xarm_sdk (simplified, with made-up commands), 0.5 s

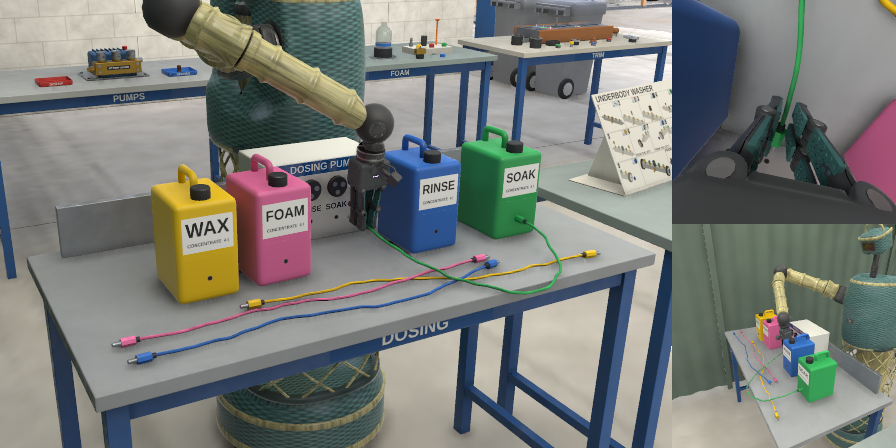R 594 -161 82, -13 -1 -99, 3 -100 1, 16. Base. Camera 2030 -1114 719, -80 49 -35, 52 85 1
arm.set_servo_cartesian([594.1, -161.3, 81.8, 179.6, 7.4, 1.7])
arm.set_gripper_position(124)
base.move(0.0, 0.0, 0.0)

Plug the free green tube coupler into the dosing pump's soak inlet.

arm.set_servo_cartesian([566.5, -157.5, 65.3, 179.9, 7.7, -3.2])
arm.set_gripper_position(0)
